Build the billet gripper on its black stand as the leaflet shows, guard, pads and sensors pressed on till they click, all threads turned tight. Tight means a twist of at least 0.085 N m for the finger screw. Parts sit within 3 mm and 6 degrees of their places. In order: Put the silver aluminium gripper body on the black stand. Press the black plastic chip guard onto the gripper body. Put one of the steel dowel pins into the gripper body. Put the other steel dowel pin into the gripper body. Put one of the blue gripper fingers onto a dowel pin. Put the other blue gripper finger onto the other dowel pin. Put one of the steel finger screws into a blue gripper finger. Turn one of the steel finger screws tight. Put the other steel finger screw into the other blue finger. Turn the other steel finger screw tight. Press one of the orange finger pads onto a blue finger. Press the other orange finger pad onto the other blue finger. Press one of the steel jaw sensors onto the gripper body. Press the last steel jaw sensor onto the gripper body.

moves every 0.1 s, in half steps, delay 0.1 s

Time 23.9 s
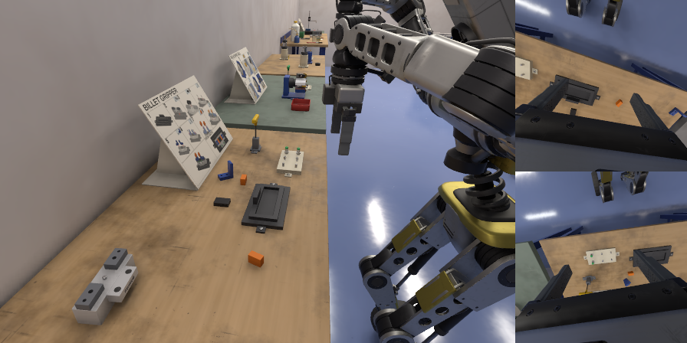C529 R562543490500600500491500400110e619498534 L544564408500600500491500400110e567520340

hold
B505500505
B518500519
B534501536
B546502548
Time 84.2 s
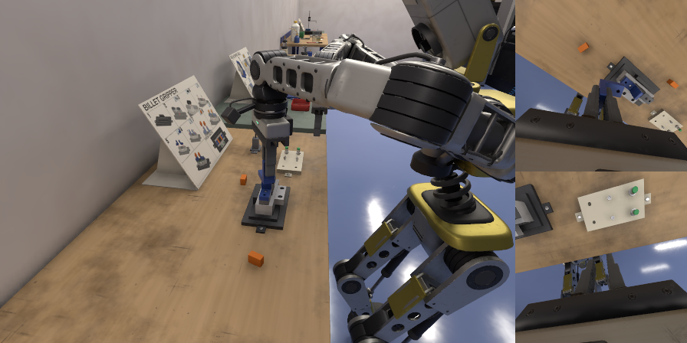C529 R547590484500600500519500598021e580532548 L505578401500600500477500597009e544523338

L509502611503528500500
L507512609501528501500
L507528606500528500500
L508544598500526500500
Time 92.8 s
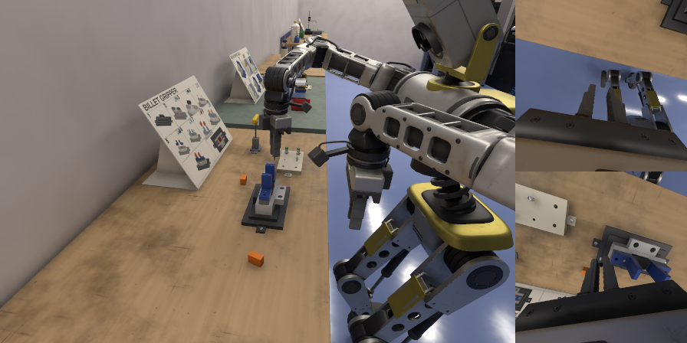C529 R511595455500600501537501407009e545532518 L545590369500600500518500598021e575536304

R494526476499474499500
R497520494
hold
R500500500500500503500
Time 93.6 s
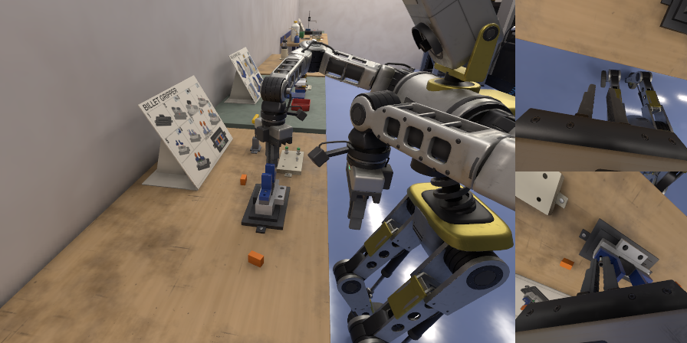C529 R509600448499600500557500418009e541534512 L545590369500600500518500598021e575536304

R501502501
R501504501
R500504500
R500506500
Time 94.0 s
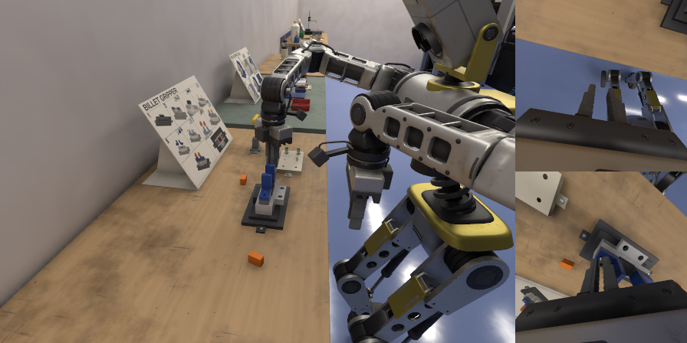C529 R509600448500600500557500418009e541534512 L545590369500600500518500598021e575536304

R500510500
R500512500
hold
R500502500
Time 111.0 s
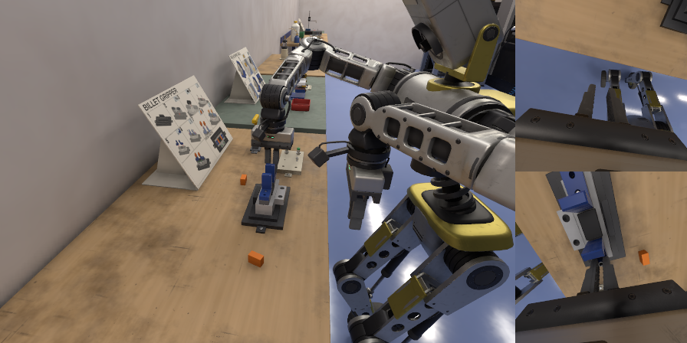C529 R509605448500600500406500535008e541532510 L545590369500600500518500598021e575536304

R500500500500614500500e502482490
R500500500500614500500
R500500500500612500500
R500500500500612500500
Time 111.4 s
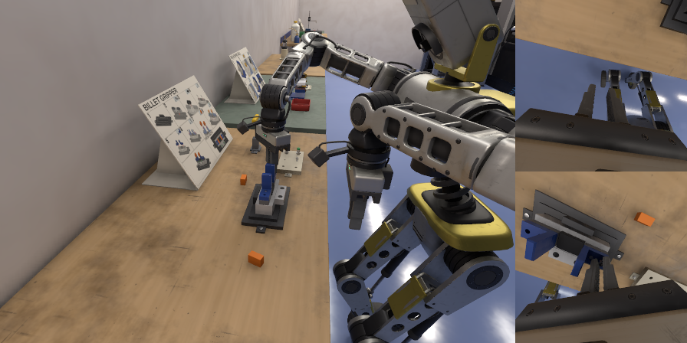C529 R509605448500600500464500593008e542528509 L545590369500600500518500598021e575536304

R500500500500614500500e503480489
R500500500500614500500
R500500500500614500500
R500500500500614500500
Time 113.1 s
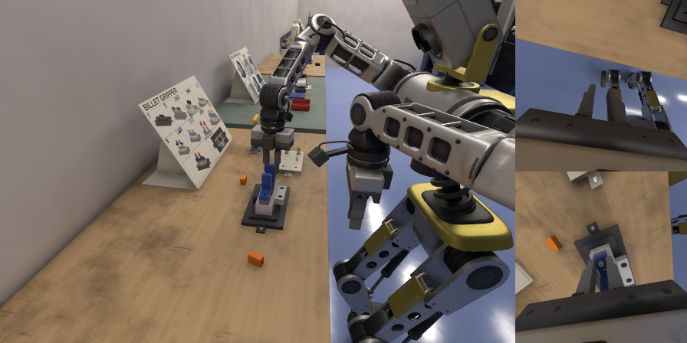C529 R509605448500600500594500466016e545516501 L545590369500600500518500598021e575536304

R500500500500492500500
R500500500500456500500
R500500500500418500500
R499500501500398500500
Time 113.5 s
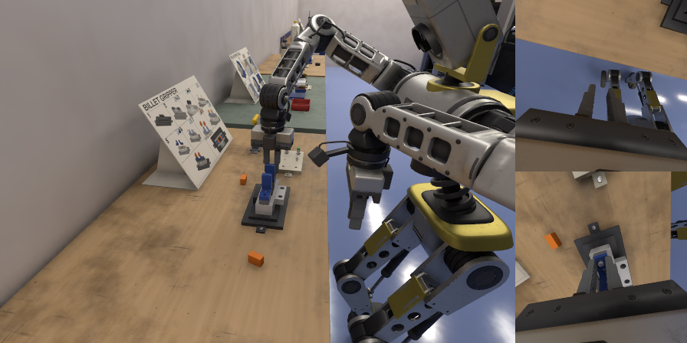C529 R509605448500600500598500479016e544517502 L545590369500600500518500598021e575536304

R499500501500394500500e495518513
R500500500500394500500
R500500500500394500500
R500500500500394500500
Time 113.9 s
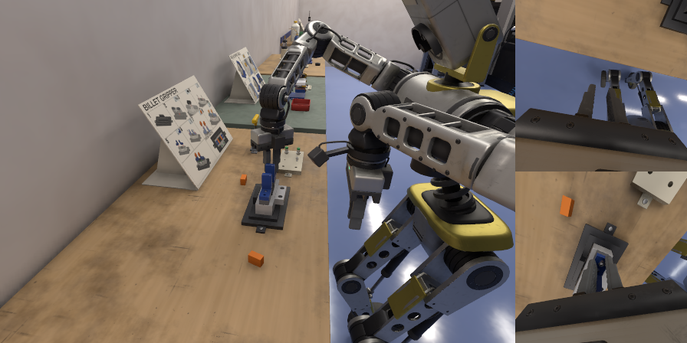C529 R509605448500600500585500553016e543521505 L545590369500600500518500598021e575536304

R500500500500394500500
R500500500500394500500
R500500500500396500500e497514508
R500502500500396500500
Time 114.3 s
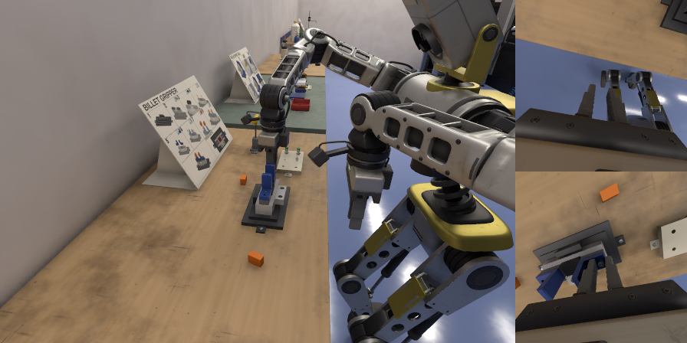C529 R509604448500600500523500597016e542526508 L545590369500600500518500598021e575536304

R500500500500394500500
R500500500499394499500
R500500500499394499500e500512508
R500500500500394500500
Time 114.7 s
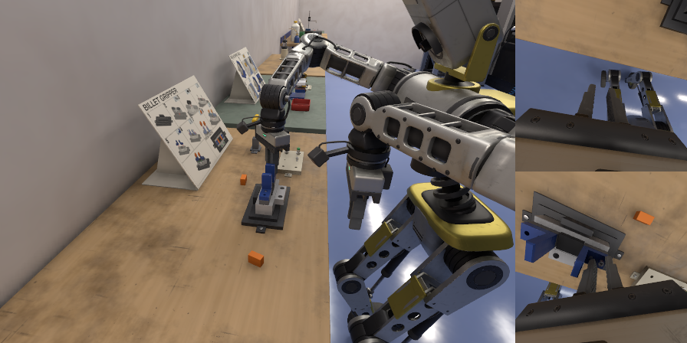C529 R509605448500600500448500585016e541530509 L545590369500600500518500598021e575536304

R500500500500394500500
R500500500500394500500
R500500500500394500500e498510504
R501500499500394500500
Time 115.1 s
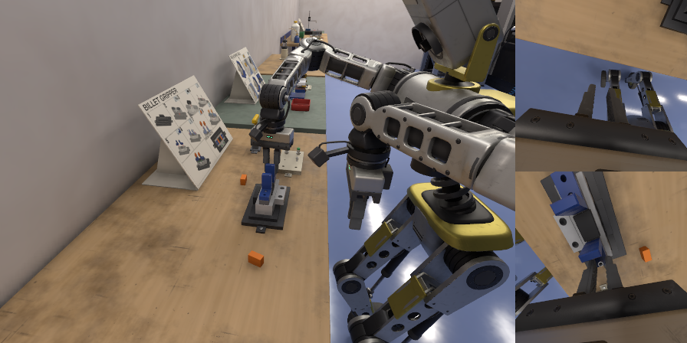C529 R509605448500600500403500524016e541532511 L545590369500600500518500598021e575536304

R500500500500394500500
R500502500499394499500
R500500500499394499500e500508503
R500500500500394500500
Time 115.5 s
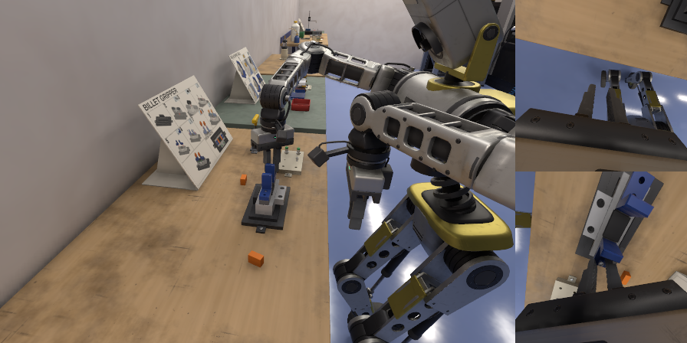C529 R509605448500600500415500448016e541535511 L545590369500600500518500598021e575536304

R500498500500394500500
R500500500500394500500
R500500500500394500500
R500500500500394500500e500506503
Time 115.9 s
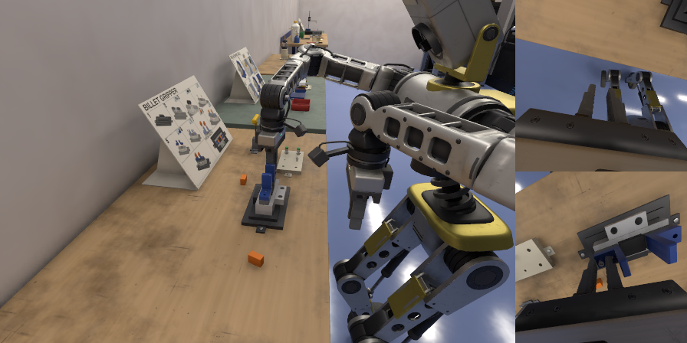C529 R509604448500600500476500403016e541537512 L545590369500600500518500598021e575536304

R500500500500394500500
R500500500500394500500
R500500500500402500500
R500500500500438500500
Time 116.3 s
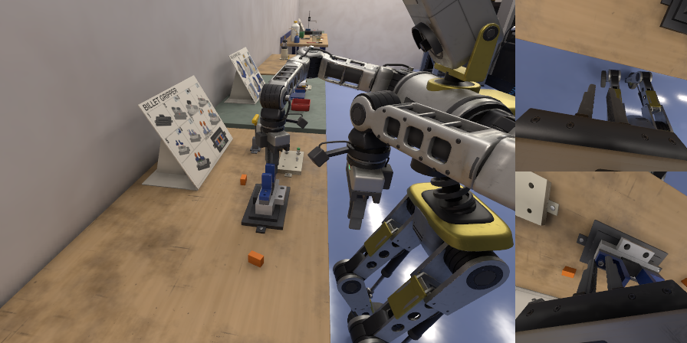C529 R509604448500600500552500414016e540539512 L545590369500600500518500598021e575536304

R500500500500476500500
hold
R500500500500500500484
hold
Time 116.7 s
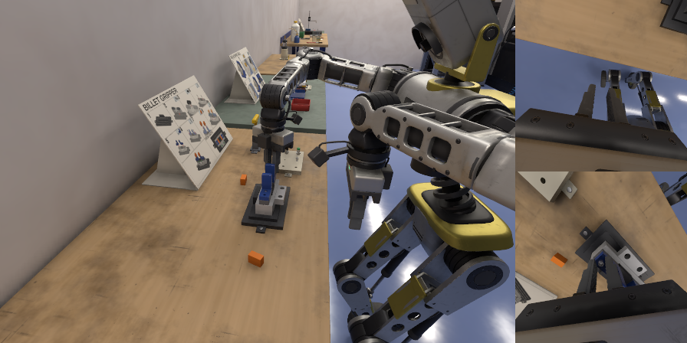C529 R509604448500600500574500432016e540540513 L545590369500600500518500598021e575536304

hold
hold
R500500500500508500500e500492497
R500500500500548500500e501490499
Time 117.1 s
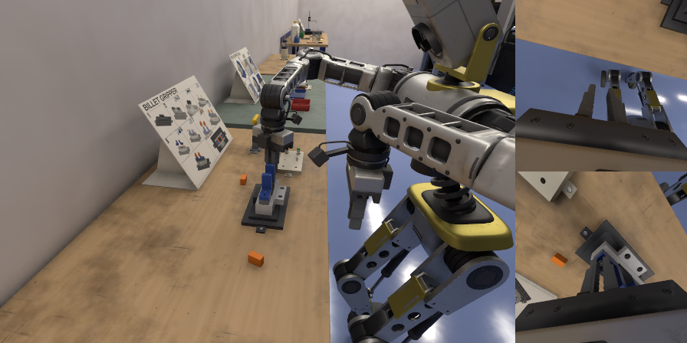C529 R509604448500600500573500432009e540540513 L545590369500600500518500598021e575536304

R500500500500590500500
R500500500500608500500
R500500500500612500500
R500500500500614500500e500486494
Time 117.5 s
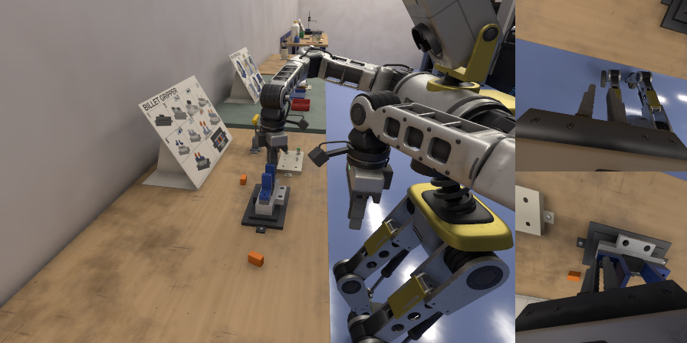C529 R509605448500600500518500402009e540539512 L545590369500600500518500598021e575536304

R500500500500614500500
R500500500500614500500
R500500500500614500500
R500500500500612500500e502486496
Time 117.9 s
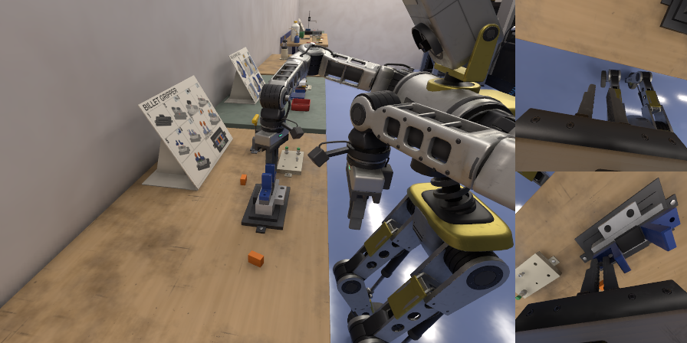C529 R509605448500600500438500421009e541536512 L545590369500600500518500598021e575536304

R500500500500612500500
R500500500500614500500
R500500500500614500500
R500500500500614500500e502482493
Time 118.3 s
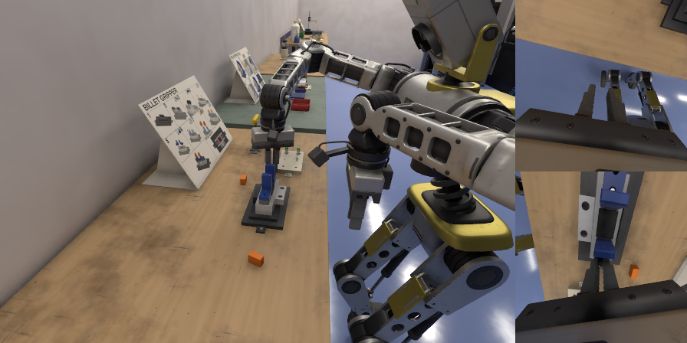C529 R509605448500600500400500493009e541534511 L545590369500600500518500598021e575536304

R500500500500614500500
R500500500500612500500
R500500500500612500500
R500500500500614500500e503482492
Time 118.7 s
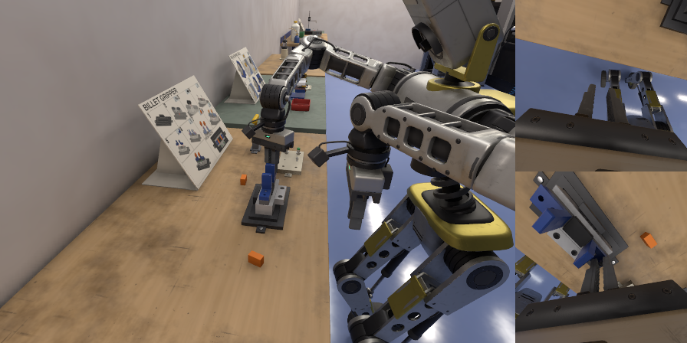C529 R509605448500600500428500569009e541531510 L545590369500600500518500598021e575536304

R500500500500614500500
R500500500500614500500
R500500500500614500500
R500500500500612500500e503480489
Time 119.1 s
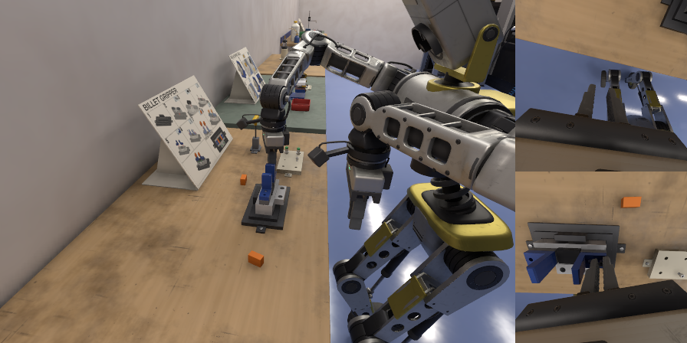C529 R509605448500600500503500600009e542527509 L545590369500600500518500598021e575536304

R500500500500612500500
R500500500500614500500
R500500500500614500500
R500500500500614500500e505476485
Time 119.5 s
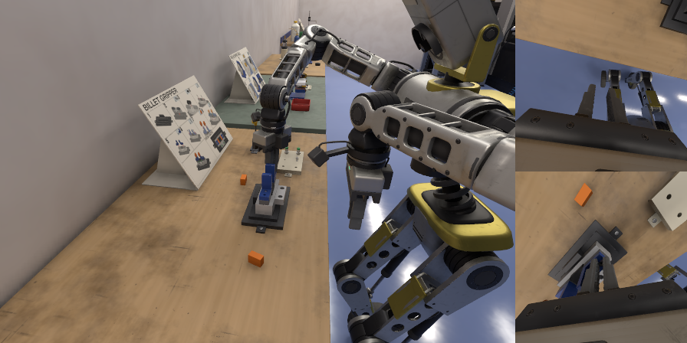C529 R509605448500600500576500564009e543523506 L545590369500600500518500598021e575536304

R500500500500612500500
R500500500500612500500
R500500500500606500500
R500500500500568500500
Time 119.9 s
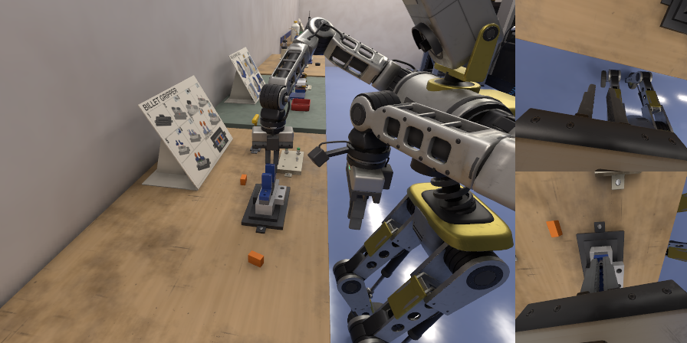C529 R509605448500600500599500487009e544518503 L545590369500600500518500598021e575536304

hold
R500500500500504500500
hold
hold
R500500500500500500510
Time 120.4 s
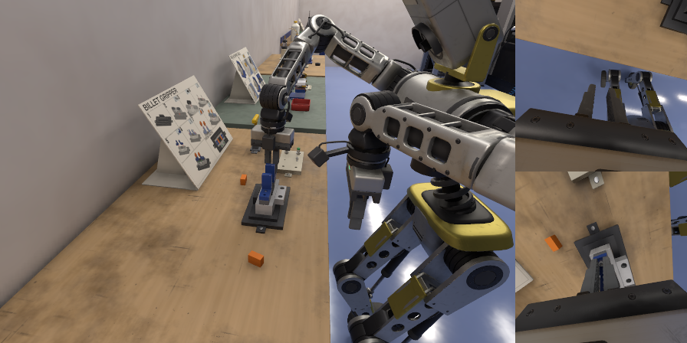C529 R509605448500600500595500467009e544517502 L545590369500600500518500598021e575536304

R500500500500500500508
hold
hold
R500500500500492500500
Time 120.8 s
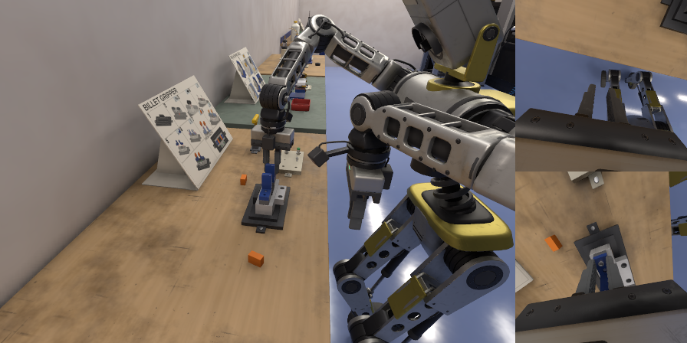C529 R509605448500600500595500467019e544517502 L545590369500600500518500598021e575536304

R500500500500456500500
R500500500500418500500
R500500500500398500500
R500500500500394500500e495518513
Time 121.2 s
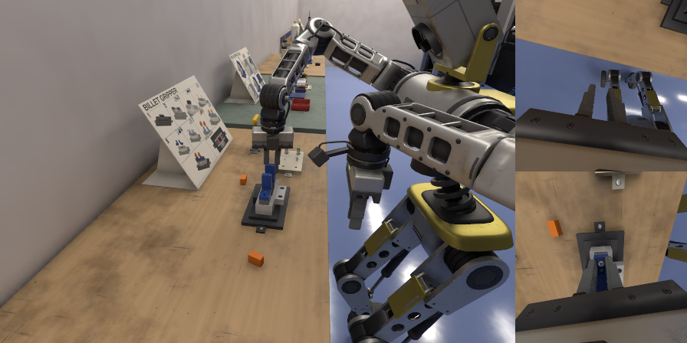C529 R509605448500600500600500507017e544519504 L545590369500600500518500598021e575536304

R500500500500394500500
R500500500500394500500
R500502500499394499500
R499500501500394500500
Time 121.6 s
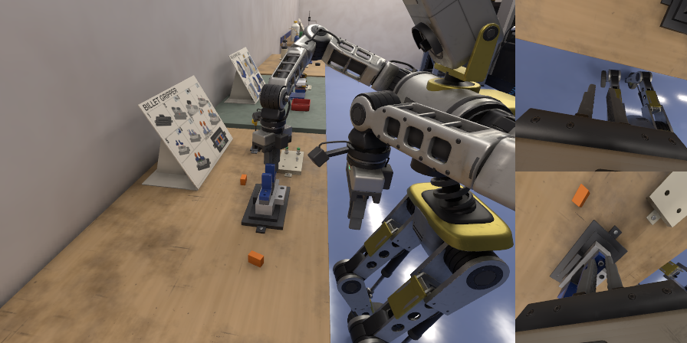C529 R509605448500600500565500576017e543523506 L545590369500600500518500598021e575536304

R500500500500394500500
R501500499500394500500e498512507
R500500500500394500500
R500500500500394500500
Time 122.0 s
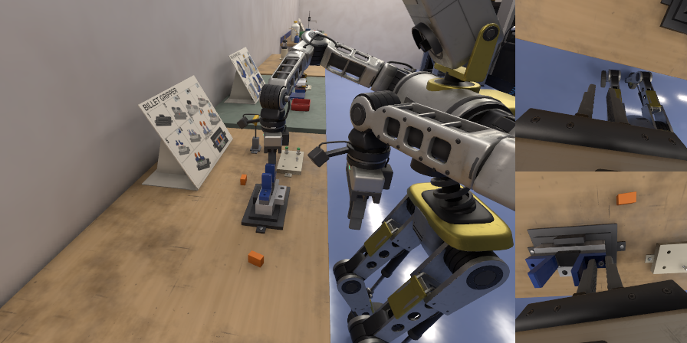C529 R509605448500600500493500600017e542527508 L545590369500600500518500598021e575536304

R500500500500394500500
R499500501500394500500
R500500500500394500500e498510504
R500500500500394500500
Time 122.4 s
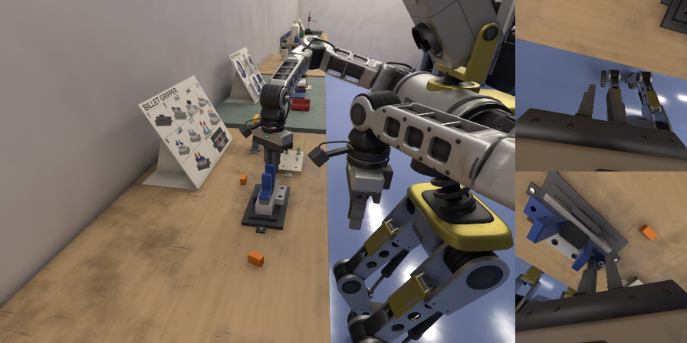C529 R509605448500600500424500565017e541531510 L545590369500600500518500598021e575536304

R500500500499394499500
R500500500499394499500
R499500499500394500500e500506503
R500500500500394500500
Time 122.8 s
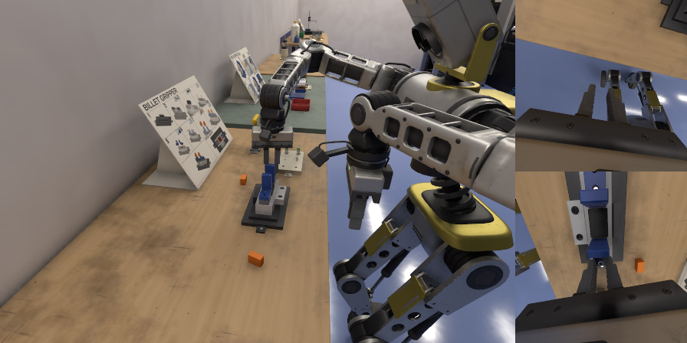C529 R509605448500600500400500493017e541534511 L545590369500600500518500598021e575536304

R500500500500394500500
R500500500500396500500
R500500500500394500500 L500500500
R500500500500394500500
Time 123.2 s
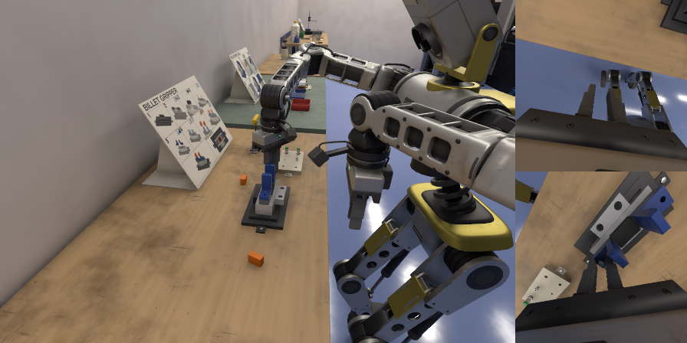C529 R509604448500600500434500425017e541536512 L545590369500600500518500598021e575536304

R500500500500394500500e500506503
R500500500500394500500
R500500500500394500500
R500500500500394500500
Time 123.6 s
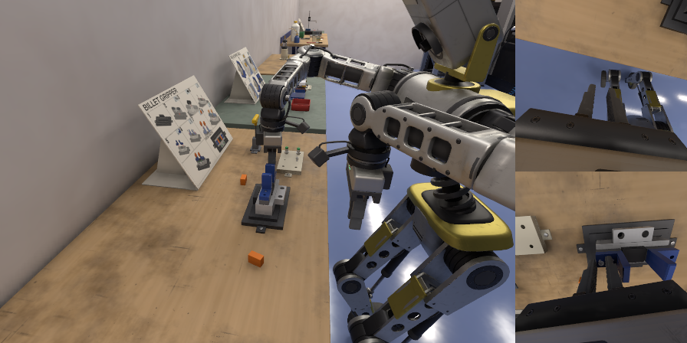C529 R509605448500600500507500400017e541538512 L545590369500600500518500598021e575536304

R500500500500394500500e499504499
R500500500500402500500
R500500500500438500500
hold
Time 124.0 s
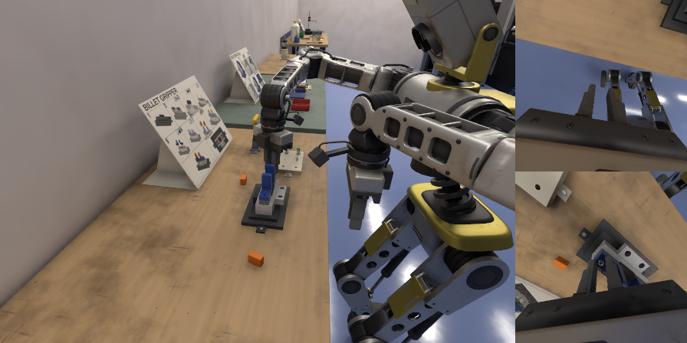C529 R509604448500600500571500430017e540539513 L545590369500600500518500598021e575536304

R500500500500496500500
R500500500500500500484
hold
hold
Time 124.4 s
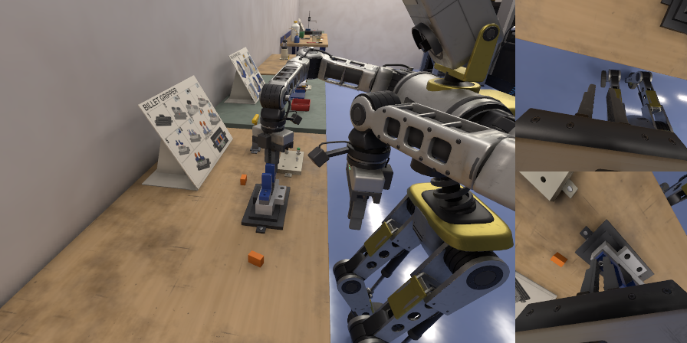C529 R509604448500600500574500433009e540540513 L545590369500600500518500598021e575536304

hold
R500500500500508500500
R500500500500546500500
R500500500500588500500
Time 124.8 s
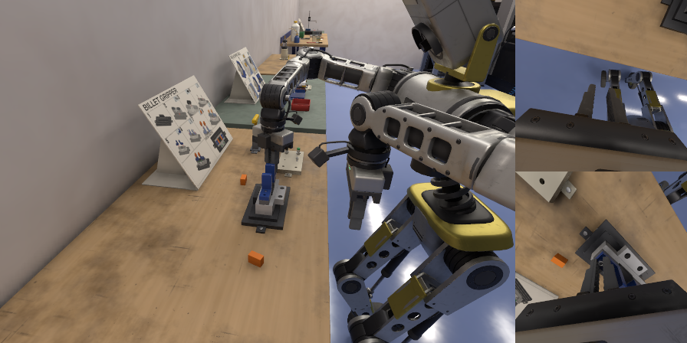C529 R509604448500600500570500428009e540540513 L545590369500600500518500598021e575536304

R500500500500608500500e501488499
R500500500500612500500
R500500500500614500500
R500500500500614500500
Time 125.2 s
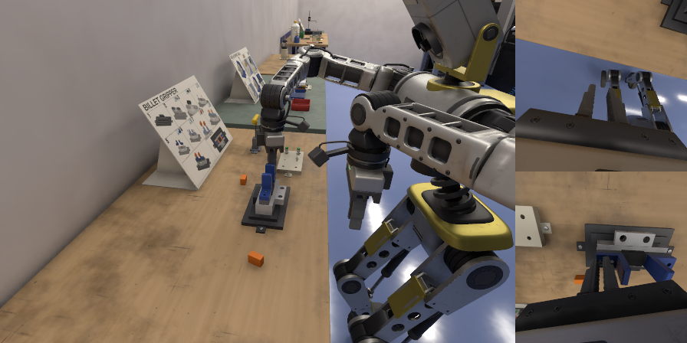C529 R509605448500600500498500400009e541538512 L545590369500600500518500598021e575536304

R500500500500614500500e502486496
R500500500500614500500
R500500500500614500500
R500500500500612500500
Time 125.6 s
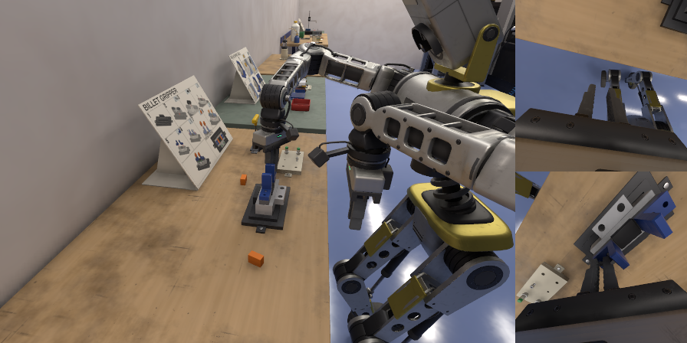C529 R509605448500600500424500435009e541536512 L545590369500600500518500598021e575536304

R500500500500612500500e502484496
R500500500500614500500
R500500500500614500500
R500500500500614500500
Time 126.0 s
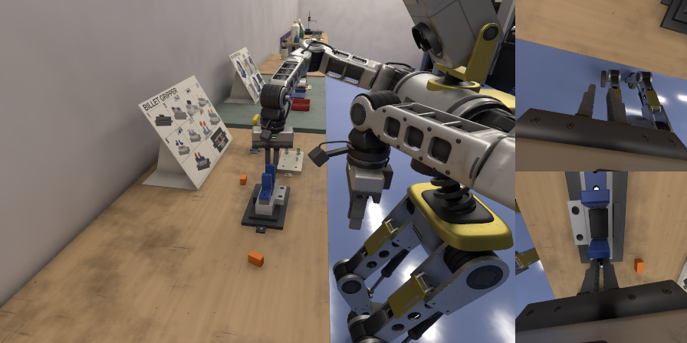C529 R509605448500600500401500512009e541533511 L545590369500600500518500598021e575536304

R500500500500614500500e503484494
R500500500500612500500
R500500500500612500500
R500500500500614500500e502482490
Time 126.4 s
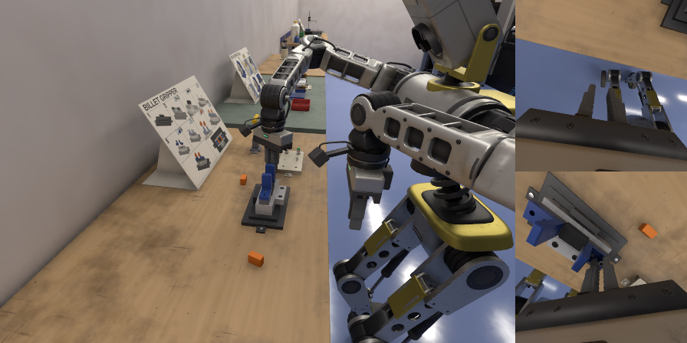C529 R509605448500600500442500582009e541530510 L545590369500600500518500598021e575536304

R500500500500614500500
R500500500500614500500
R500500500500614500500
R500500500500612500500e503480489
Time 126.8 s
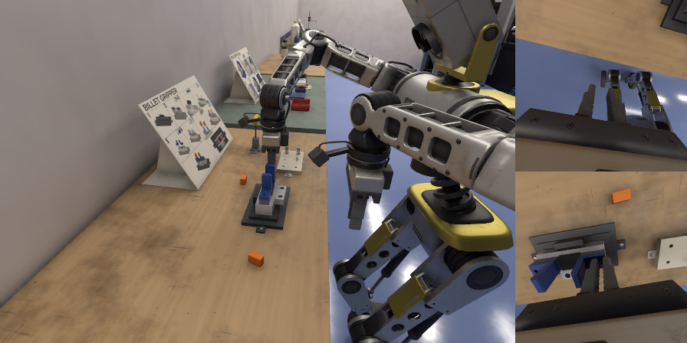C529 R509605448500600500523500597009e542527508 L545590369500600500518500598021e575536304

R500500500500612500500
R500500500500614500500
R500500500500614500500
R500500500500614500500e506474483
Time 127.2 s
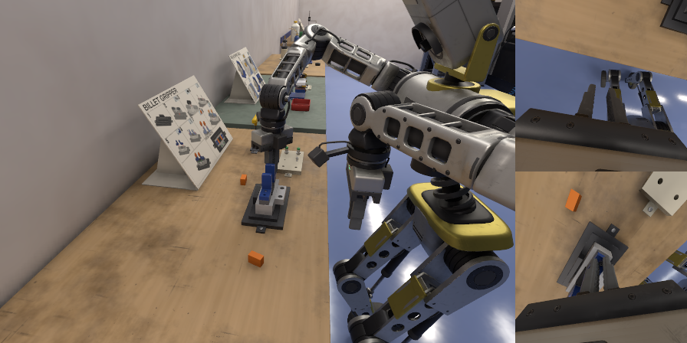C529 R509605448500600500588500548009e543523506 L545590369500600500518500598021e575536304

R500500500500614500500
R500500500500606500500
R500500500500566500500
R500500500500524500500
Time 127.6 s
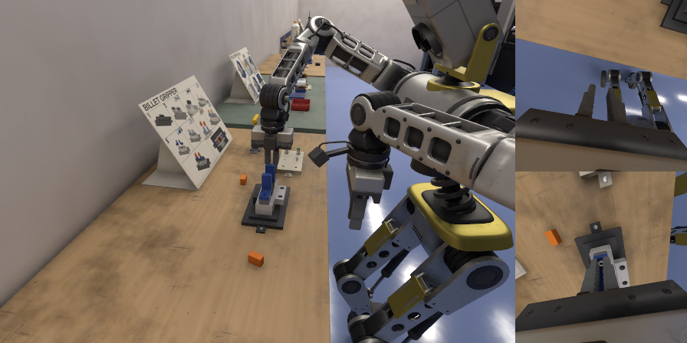C529 R509605448500600500596500473009e544518503 L545590369500600500518500598021e575536304

hold
hold
R500500500500500500510
R500500500500500500508
